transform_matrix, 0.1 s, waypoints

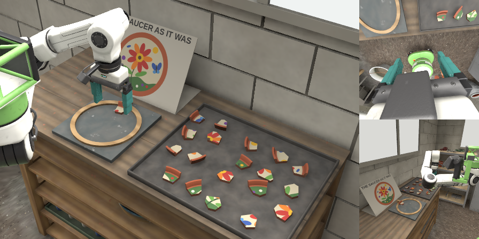R 651 -64 1159, 0 0 -100, 0 -100 0, 94. Base. Camera -176 -758 1970, 67 38 -63, 50 -87 1
matrix: 1.000 0.000 0.001 0.651 0.000 -1.000 0.000 -0.064 0.001 0.000 -1.000 1.159; gripper: 0.094
base: 0.000 0.000 0.000

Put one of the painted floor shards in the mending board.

matrix: 1.000 0.000 0.000 0.652 0.000 -1.000 0.000 -0.064 0.000 0.000 -1.000 1.159
base: 0.024 -0.026 0.015
